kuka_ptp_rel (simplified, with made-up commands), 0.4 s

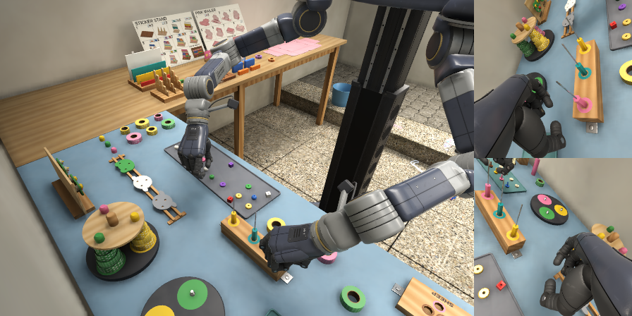R joints 48 64 -86 80 75 -49 -3, 571 -141 924, -5 17 -98, 83 55 5, 13, tips 17 27 106, 17 67 108, 7 43 74, -10 40 66, -22 39 60. L joints 37 58 -65 59 79 -65 -51, 608 180 903, 2 -2 -100, -52 85 -3, 13, tips 17 -27 107, 18 -66 108, 6 -44 74, -10 -40 66, -22 -39 60. Torso joints 631. Base. Camera 907 356 1444, -53 -58 -62, -74 67 0

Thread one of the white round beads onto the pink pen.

R: PTP_REL {A1 15.40, A2 -4.35, A3 -8.14, A4 7.19, A5 -5.73, A6 3.27, A7 -5.73}
R: GRIP(13.5)
L: PTP_REL {A1 -0.04, A2 0.09, A3 0.03, A4 -0.01, A5 0.03, A6 -0.06, A7 0.06}
SET_torso({t1 -0.8})
